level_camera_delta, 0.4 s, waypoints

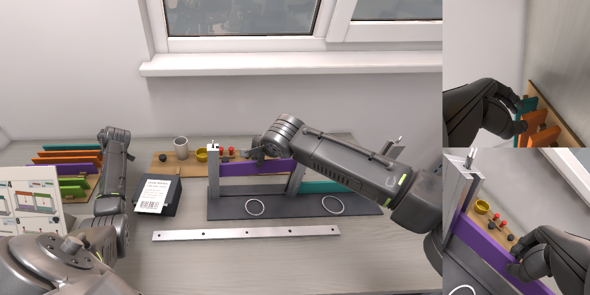R 105 441 433, 1 100 2, -11 -2 99, 4, tips 14 29 104, 20 46 105, 7 45 105, -8 36 47, -18 35 43. L -441 537 593, -74 67 -2, 3 1 -100, 18, tips 12 -24 104, 20 -54 106, 5 -55 105, -8 -34 55, -18 -33 50. Base. Head 32 41. Camera 603, 0 66 75, 100 0 0

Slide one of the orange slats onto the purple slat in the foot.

R500583499501500500496t499518493i499494498m498490494r500499501l500500500 L499501500500500500501t500500500m500500500r500500500l501500500 B500500500
